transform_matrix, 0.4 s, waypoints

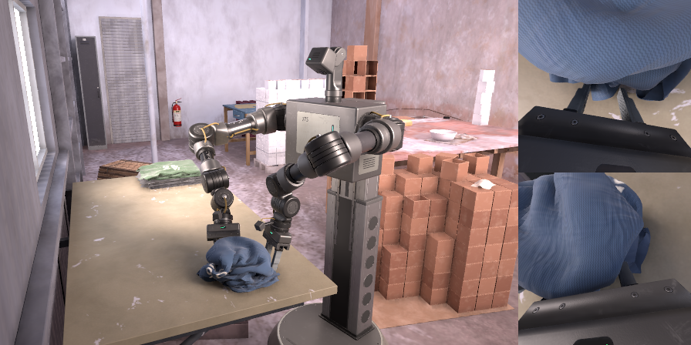R 576 22 823, 33 52 -79, 85 -53 0, 37. L 463 119 814, 25 -7 -97, -28 -96 0, 49. Base. Camera 1244 1032 1467, -60 -75 -27, -78 63 0
right matrix: 0.419 0.848 0.326 0.576 0.669 -0.531 0.521 0.022 0.614 0.000 -0.789 0.823; gripper: 0.037
left matrix: 0.928 -0.276 0.252 0.463 -0.266 -0.961 -0.070 0.119 0.261 -0.002 -0.965 0.814; gripper: 0.049
base: 0.000 0.000 0.000

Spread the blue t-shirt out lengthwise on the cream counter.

right matrix: 0.419 0.848 0.325 0.577 0.669 -0.530 0.521 0.022 0.614 -0.001 -0.789 0.819; gripper: 0.034
left matrix: 0.928 -0.275 0.251 0.463 -0.266 -0.961 -0.073 0.118 0.261 0.001 -0.965 0.811; gripper: 0.044
